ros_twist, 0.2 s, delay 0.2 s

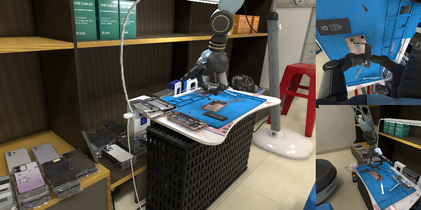R 792 89 70, 21 2 -98, 76 62 18, 11, tips 0 -20 158, 30 121 161, 0 15 160, -30 120 161. Camera -127 329 338, 94 -4 -34, -3 -100 3

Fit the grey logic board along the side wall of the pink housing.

twist: {linear: {x: 0.019, y: -0.023, z: -0.037}, angular: {x: -0.11, y: 0.38, z: 0.43}}
gripper: {position: 0.009}
thumb: {thumb_x: 0.000, thumb_y: 0.000, thumb_z: 0.000}
index: {index_x: 0.000, index_y: 0.000, index_z: 0.000}
middle: {middle_x: 0.000, middle_y: 0.000, middle_z: 0.000}
ring: {ring_x: 0.000, ring_y: 0.000, ring_z: 0.000}
